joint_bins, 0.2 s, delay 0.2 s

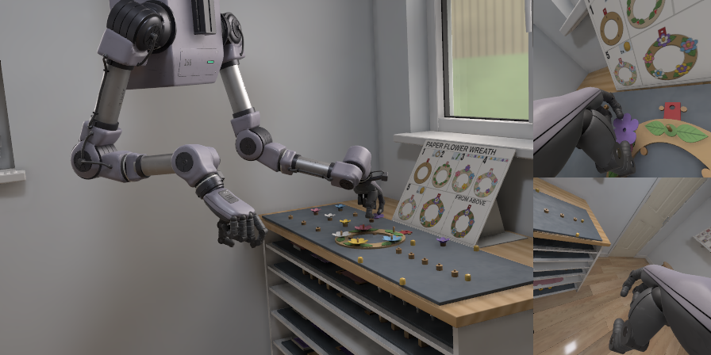R joints -31 1 125 -5 -58 11, 305 -290 149, 0 0 -100, 99 -15 0, 22, tips 15 21 109, 23 73 110, 5 43 74, -11 40 66, -27 37 59. L joints 7 3 69 -35 -77 95, 432 399 58, 0 0 -100, -5 -100 0, 23, tips 15 -20 108, 23 -73 109, 5 -43 68, -12 -41 61, -27 -39 55. Torso joints 654. Base. Camera 904 -1498 519, -40 90 -16, 92 39 -7

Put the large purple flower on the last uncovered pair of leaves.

128 128 128 128 128 128 59 128 128 128 128 128 128 128 128 128 128 128 128 128 128 128 138 126 111 124 135 131 55 128 128 128 128 128 128 128 128 128 128 128 128 128 128 128 128 128 128 128
